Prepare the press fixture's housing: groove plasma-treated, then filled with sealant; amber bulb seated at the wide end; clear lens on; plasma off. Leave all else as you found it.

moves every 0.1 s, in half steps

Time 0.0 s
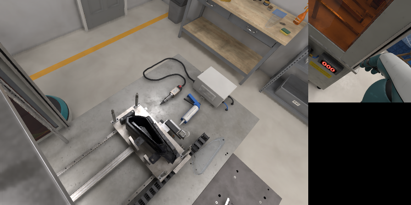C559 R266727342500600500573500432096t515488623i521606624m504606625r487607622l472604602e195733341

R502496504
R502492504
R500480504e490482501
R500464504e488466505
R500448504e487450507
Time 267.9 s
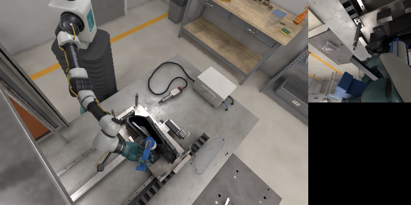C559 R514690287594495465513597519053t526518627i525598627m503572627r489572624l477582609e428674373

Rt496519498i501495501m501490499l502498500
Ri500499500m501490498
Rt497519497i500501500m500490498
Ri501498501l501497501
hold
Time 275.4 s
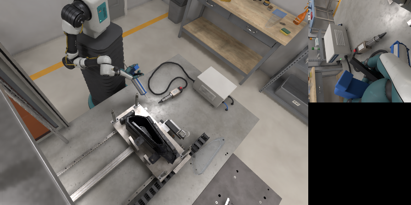C559 R495724450571496570556563447048t523519625i525598627m503567627r489568623l476580610e377733467

R483568509483506484500
R494564503480502482500
R504558500478500478500
R506556499478500476500
R504554498478500476500
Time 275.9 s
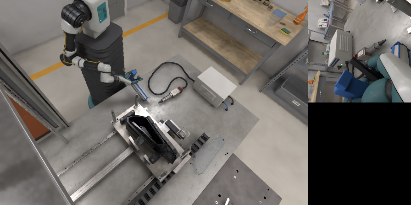C559 R494742451572494569565542437048t523519625i525598627m503566626r489567623l476579610e371732473

R502552500478500476500t503516497r500491498
R502550500478500476500t504516497r500490498
R504548500478500476500
R504546498476500478500t500516497i501495501r500492498
R504544498478500478500t497518497r500492497
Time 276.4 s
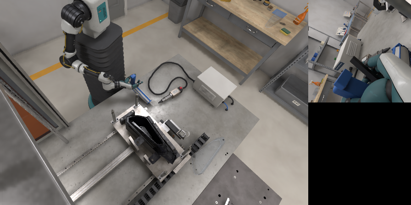C559 R494753451571491570570520432048t527518625i525598627m503565626r489564623l476579610e373732468

R502530498485500487500t495519497r500491497
hold
R500498502498500500500
hold
hold
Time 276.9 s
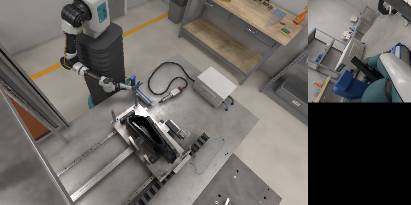C559 R494757450570491571571510430047t525519625i525596627m503565626r488564622l476579610e374732465

hold
R493508509496500496500
R484518517493502489500
R478526522491502485500
R478526520491502483500
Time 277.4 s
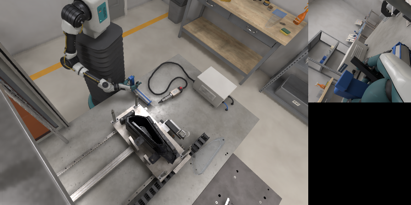C559 R491760453570488570571502430047t524519625i526596627m503565626r488564622l476579610e374732465

R478530518489502483500
R481528514491502483500
R487518509493500489500
hold
R500496502500500500500
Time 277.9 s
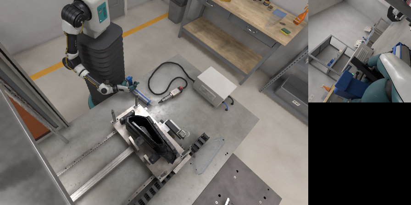C559 R488765455569485571570491429047t524519625i526596627m503565626r488564622l476579610e377733466

R502496502
hold
R502498502500500500500t501509499i500499500m500498499r500495499l501500500
Rt501500500i499500500m500499500r500499500l499500500
Rt500498500i500502500m500502500r500502500l501499500
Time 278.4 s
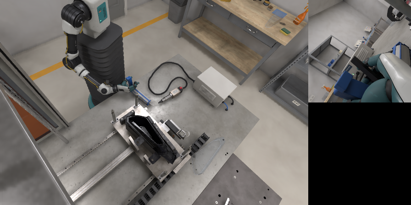C559 R488765455569484571570492429051t524515625i525597627m503566626r488564622l474578610e378733466

Rt500498500i501504499m500504500r500504500l501506500
Rt498489500i500513495m500512500r501511499l500508499
Rt496476498i499526483m501537498r500530500l498521493
Rt494476497i498528481m501532499r500527501l499515495
Rt494487498i497509492r500517500l499512495
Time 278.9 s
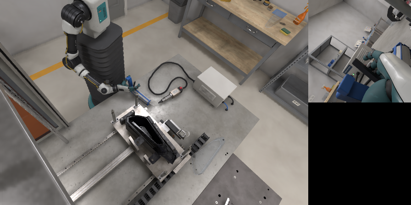C559 R488765455569484571570492429096t518490623i523624611m503601626r488594623l473599605e378733466

Rt497498500i497498502r499512498
Rt498502501i498492507l499502499
Rt499502501i499491507
Ri500491506
Ri500490506
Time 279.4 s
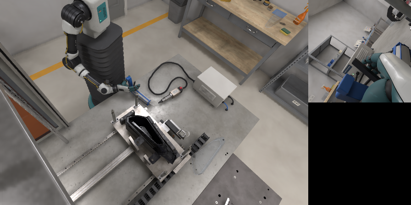C559 R488765455569484571570492429096t515491624i521613621m503603625r487603621l472601604e377733466

Ri500491505
Ri500491504
Rm501500500
hold
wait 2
R502498500
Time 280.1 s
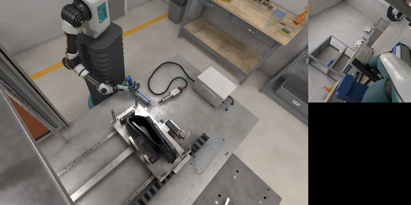C559 R488765455569484571570492429096t515491624i521602625m504603625r487603621l472601604e377733466

R504500498
R505500494
R507500493
hold
hold
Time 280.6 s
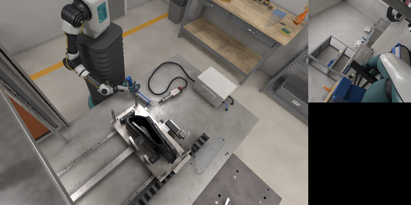C559 R488766454569484571570492429096t515491624i521602625m504603625r487603621l472601604e379733465

hold
R498496502498498504500t500495498i500505498m500506499r500506499l500506496
R496492502495496510500t500491496i500508497m500508498r500508498l500505497
R494486503495494514500t500493497i500508497
R493484505493494515500i500506497
R493482507493494515500i500502499
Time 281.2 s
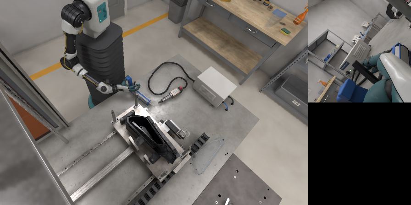C559 R487764455568491573573495432096t515483621i521610623m504611623r487611619l472604602e374732464

R495482508493494515500i500501499l500503498
R495482508493494515500i500502499
R495482508493494513500
R497486506495496510500i501503498
Ri501504497l499502498
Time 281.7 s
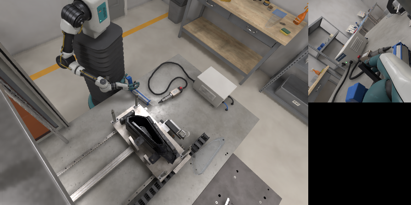C559 R485761456564503576577500436096t515483621i521608623m504611623r487611619l473606601e368730464

Ri501504497
Ri501505496
Ri501505495l500502499
R504498504500502500500t500512504i500497501m500487502r500489502l500490505
R503498506500506500500i500503499l500490505
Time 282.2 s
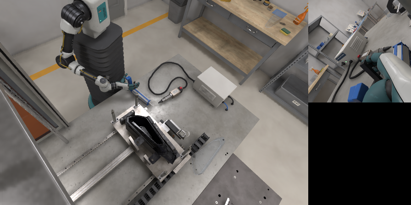C559 R485761456564504576576500435096t515486622i521612620m504608624r487608620l473603603e368730465

R505496509t500510503i500504498l500493504
Rt500494498m500487500r500486501
Rm500488500r500487500l500491503
Rm500488500r500488500l500496502
Rm500488500r500488500l500503499
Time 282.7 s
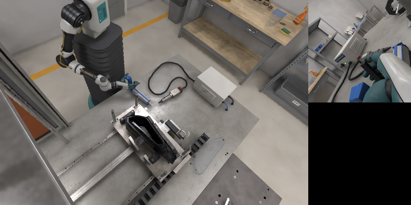C559 R486761457566503575575500434096t515486622i522615618m504587625r487588621l472592608e368730467

Rt500506502i499497501m499500500r500509500
Rt500520505i499490504m500499500r500511500l500503499
Rt501533505i499484506m500497499l500499501
Rt501528503
Rt501520501i500488504m500490498r500497500l500497501
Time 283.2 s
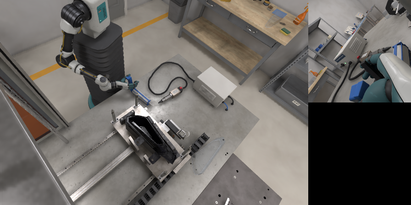C559 R485761457566504575575500434068t516509627i520602623m504583625r487595622l472597606e368730467

R504498500500500500500t500518498i500485505m500483497r500490500l500495502
Rt500517497l500494502
Rt500516497i500488503m500488498l500494502
Rt500519496i500485501m500488499r500493500l500493502
R500500502t501523495i500485500m500487499r500492500l500493502
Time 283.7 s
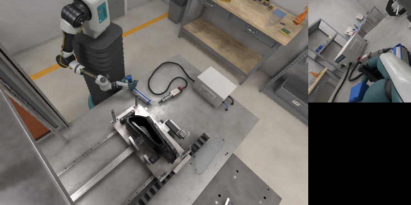C559 R486761457567503574574499433051t516515625i521591628m504571624r487584622l472591609e368730467

Ri500489499m500489498
Rt501523495i500497499
hold
Rt499521496i500501500
Rt499517497i500502500m500492498l501497501
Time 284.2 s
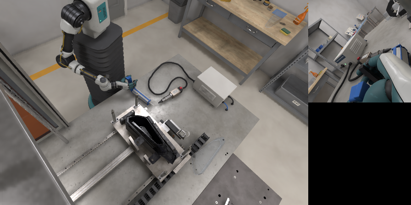C559 R486761457567504574574498433046t516516624i521584627m504569625r487578622l472590609e368730466

Rt498514498i500503500m500493499l501499500
Rt498513499l501497501
hold
Rt498515498
Rt499517498i500499500m501490497l500497501
Rt499508500i500496499m500495499r500493500l497504499
Rt500515500i500491500m500491499r498494502l496504499
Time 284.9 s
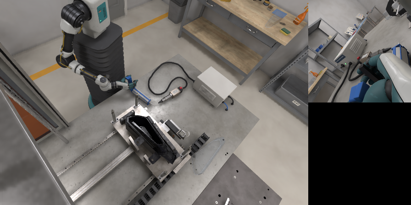C559 R486761457567504574575499433050t516515625i521587626m504572626r487577622l472591609e368730467

Rm500489498r497494502
Ri500494500r497493502
Ri500496500r499491500
hold
Ri500498500
hold
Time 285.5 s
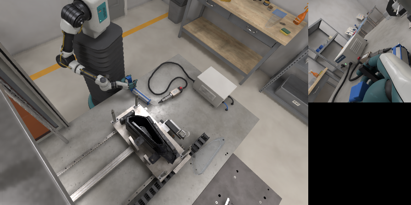C559 R486761457567503574574498433048t515515625i521583626m504571626r484575625l469594608e368730467

hold
hold
R504478500511498513500
R506456499520498524500
R510436497525500530500
R510432497527500533500
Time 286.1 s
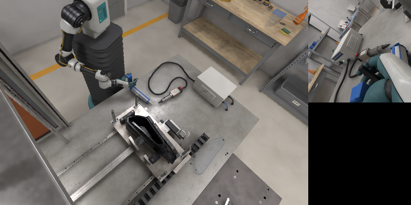C559 R487753456566504575574515435048t513515625i521583626m504571626r483576625l468594608e366729469

R510432495527500535500
R510434495529500535500
R513436491529502535500
R515434489529502535500
R517432487529500535500
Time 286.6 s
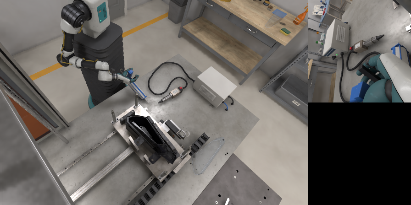C559 R488740455565504576567545441048t513515625i521583626m503571626r483576625l468594608e368731470

R519434486529500535500
R522436484529500535500
R524440482527500535500
R519454486520500528500
R513472493511500515500
